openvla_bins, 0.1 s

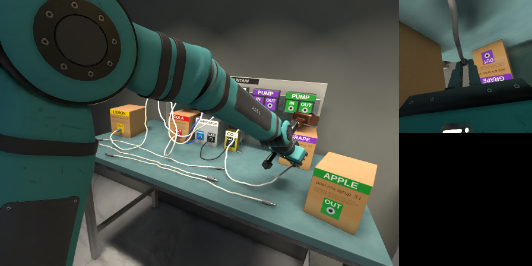R 362 111 753, 59 50 64, -58 -28 76, 13. Base. Camera 1198, 6 -95 -31

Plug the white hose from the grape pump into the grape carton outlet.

132 129 133 127 120 125 1 128 128 128
